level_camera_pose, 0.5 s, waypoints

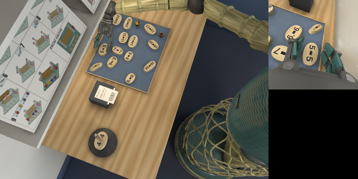R -193 1311 722, -25 71 -66, -94 -1 34, 66. Base. Camera 1369, 0 95 32, 100 0 0
R452828430475571434406499534066 B500500500

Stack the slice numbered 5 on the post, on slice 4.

R452831431475571434406499534066
